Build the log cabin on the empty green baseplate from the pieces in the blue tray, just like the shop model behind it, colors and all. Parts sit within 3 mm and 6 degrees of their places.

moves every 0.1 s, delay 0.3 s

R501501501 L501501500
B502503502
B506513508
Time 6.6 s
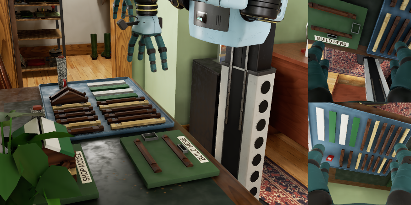C521 R471547610500600500554500416112t519434631i519566631m481566631r481434631e479489686 L490566517500600500446500584112t519566631i519434631m481434631r481566631e565521500

L501501499 B512525517
B518537525
B523546531
B526553535
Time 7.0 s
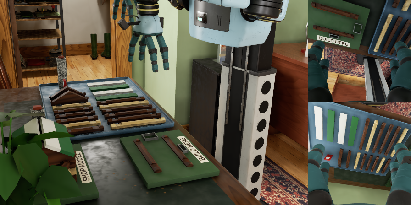C521 R471547607500600499555499417112t519434631i519566631m481566631r481434631e478489683 L492565514500600499445501583112t519566631i519434631m481434631r481566631e566521498

B527556537
B526555537
R502500503 B524552535
B522545530
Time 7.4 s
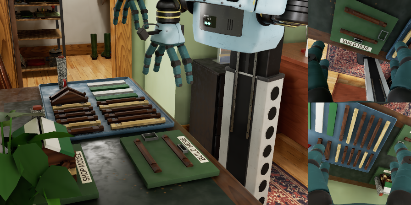C521 R477547572500600500563500422112t519434631i519566631m481566631r481434631e476489654 L506566482500600500437500578112t519566631i519434631m481434631r481566631e580522477

B518536524
B512525517
B506512509
hold
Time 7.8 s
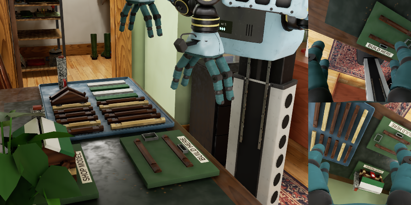C521 R486547540500600500570500429112t519434631i519566631m481566631r481434631e477489620 L524566453500600501430499571112t519566631i519434631m481434631r481566631e598521454

hold
hold
hold
hold
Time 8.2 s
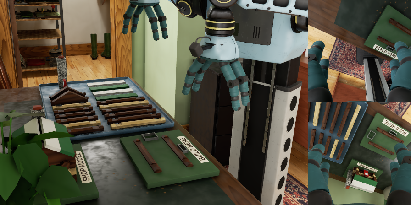C521 R488547533500600500572500430112t519434631i519566631m481566631r481434631e478489610 L528565447500600500428500570112t519566631i519434631m481434631r481566631e604521448

hold
hold
hold
hold
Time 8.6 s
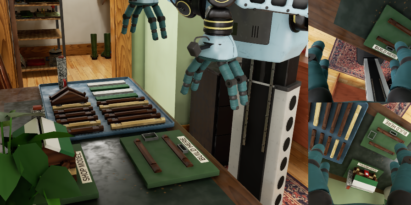C521 R488547533500600500572500430112t519434631i519566631m481566631r481434631e477489609 L528566447500600500428500569112t519566631i519434631m481434631r481566631e604521448

R502501500499499498500
R505502498497498495500e501499503
R510503497494496491500e502500507
R514503496490494486500e503500512
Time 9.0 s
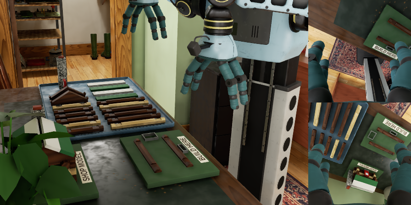C521 R488547534500600500572500430112t519434631i519566631m481566631r481434631e478489609 L528565447500600500428500570112t519566631i519434631m481434631r481566631e604521448

R518501492485492481500e503502516
R520496487479491476500e503504521
R519490480471492474500e504507525
R515481473463494473500e504510529
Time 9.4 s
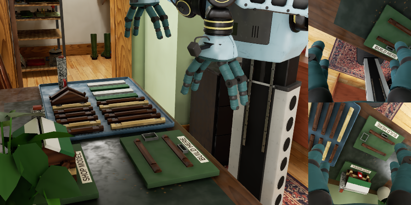C521 R491548532511599493574487434112t519434631i519566631m481566631r481434631e478489612 L528566447500600500428500570112t519566631i519434631m481434631r481566631e604521448

R505471467455499475500e504514532
R490460463448507478500e504518534
R469454463444517482500e504522536
R445453468443528488500e504527536
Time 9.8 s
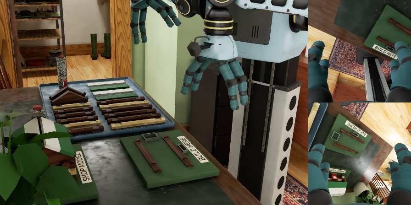C521 R498544525540585465570447452112t519434631i519566631m481566631r481434631e479491619 L528566447500600500428500570112t519566631i519434631m481434631r481566631e604521448

R419462478449540493500e503531535
R398483493461550498500e502536532
R387515511478557499500e501540528
R392555527498558498500e500543524
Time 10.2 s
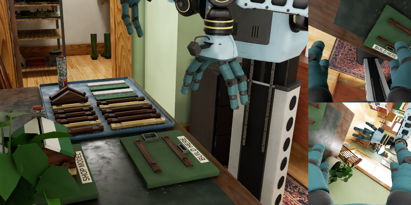C521 R488528512542540418551415485112t519434631i519566631m481566631r481434631e480498630 L528565447500600500428500570112t519566631i519434631m481434631r481566631e604521448

R413593541520552495500e499544519
R441612550537541492500e498541512
R467600554546527490500e499533509
R486570553547512490500e499526505
